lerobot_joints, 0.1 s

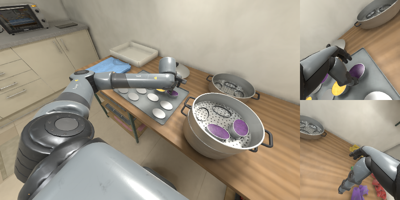R joints 80 138 -63 116 -76 71 -152, 400 -442 309, 1 0 -100, 90 -43 1, 96, tips 17 -13 122, 29 106 123, 6 107 125, -18 107 121. L joints 51 61 -55 118 44 -72 62, 601 138 73, 1 0 -100, -99 11 -1, 62, tips 17 -7 123, 27 -86 125, 6 -86 124, -13 -40 67. Torso joints 571. Base. Camera 118 38 502, 57 32 -76, 49 -87 0
{"right_j1.pos": 80.4, "right_j2.pos": 138.3, "right_j3.pos": -63.0, "right_j4.pos": 116.0, "right_j5.pos": -76.5, "right_j6.pos": 71.3, "right_j7.pos": -151.8, "right_grip.pos": 100, "right_thumb_x.pos": 16.9, "right_thumb_y.pos": -12.7, "right_thumb_z.pos": 121.9, "right_index_x.pos": 29.1, "right_index_y.pos": 106.0, "right_index_z.pos": 123.5, "right_middle_x.pos": 5.6, "right_middle_y.pos": 107.0, "right_middle_z.pos": 124.6, "right_ring_x.pos": -18.0, "right_ring_y.pos": 106.8, "right_ring_z.pos": 121.1, "left_j1.pos": 51.2, "left_j2.pos": 61.2, "left_j3.pos": -55.4, "left_j4.pos": 117.7, "left_j5.pos": 43.6, "left_j6.pos": -71.6, "left_j7.pos": 62.0, "left_grip.pos": 65, "left_thumb_x.pos": 16.6, "left_thumb_y.pos": -7.4, "left_thumb_z.pos": 123.4, "left_index_x.pos": 27.2, "left_index_y.pos": -86.2, "left_index_z.pos": 124.8, "left_middle_x.pos": 5.6, "left_middle_y.pos": -86.2, "left_middle_z.pos": 124.4, "left_ring_x.pos": -13.1, "left_ring_y.pos": -40.3, "left_ring_z.pos": 66.5, "t1.pos": 570.6, "forward.pos": 0.0, "left.pos": 0.0, "turn_left.pos": 0.0}

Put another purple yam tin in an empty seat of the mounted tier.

{"right_j1.pos": 80.4, "right_j2.pos": 138.3, "right_j3.pos": -63.0, "right_j4.pos": 115.9, "right_j5.pos": -76.5, "right_j6.pos": 71.3, "right_j7.pos": -151.8, "right_grip.pos": 100, "right_thumb_x.pos": 16.8, "right_thumb_y.pos": -12.7, "right_thumb_z.pos": 121.9, "right_index_x.pos": 29.1, "right_index_y.pos": 105.9, "right_index_z.pos": 123.5, "right_middle_x.pos": 5.6, "right_middle_y.pos": 107.0, "right_middle_z.pos": 124.6, "right_ring_x.pos": -18.0, "right_ring_y.pos": 106.8, "right_ring_z.pos": 121.1, "left_j1.pos": 51.1, "left_j2.pos": 60.1, "left_j3.pos": -55.5, "left_j4.pos": 118.2, "left_j5.pos": 41.5, "left_j6.pos": -75.7, "left_j7.pos": 67.7, "left_grip.pos": 65, "left_thumb_x.pos": 16.7, "left_thumb_y.pos": -7.6, "left_thumb_z.pos": 123.0, "left_index_x.pos": 27.1, "left_index_y.pos": -86.4, "left_index_z.pos": 124.8, "left_middle_x.pos": 5.6, "left_middle_y.pos": -86.3, "left_middle_z.pos": 124.3, "left_ring_x.pos": -13.1, "left_ring_y.pos": -40.3, "left_ring_z.pos": 66.6, "t1.pos": 570.6, "forward.pos": 0.0, "left.pos": 0.0, "turn_left.pos": 0.0}
